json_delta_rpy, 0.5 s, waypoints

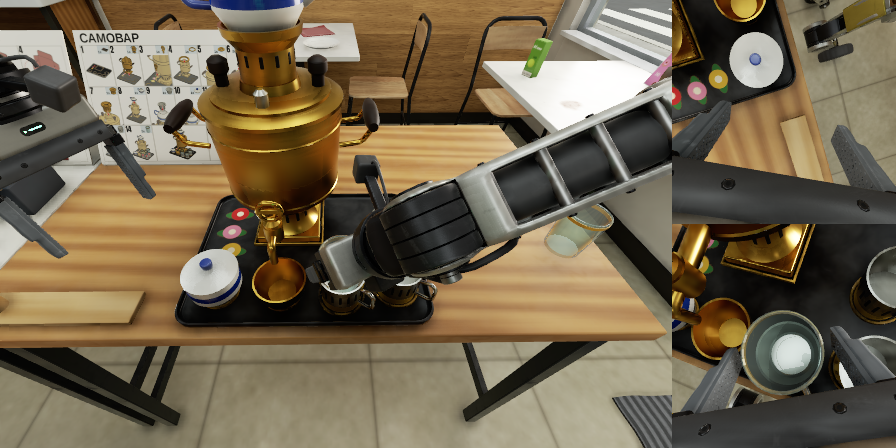R 375 -11 101, 48 30 -83, 51 -86 -1, 88. L 369 276 196, -13 -22 -97, -87 49 0, 100. Base. Head 0 46. Camera 121 0 438, 69 0 -72, 0 -100 0

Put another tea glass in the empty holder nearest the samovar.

{"right": {"position": {"x": -9.0, "y": -13.5, "z": 40.4}, "rotation": {"roll": -0.5, "pitch": 0.1, "yaw": 2.1}}, "left": {"position": {"x": 0.0, "y": -0.2, "z": 0.0}}, "base": {"forward": 0.2, "left": 0.1, "turn_left": 0.0}}
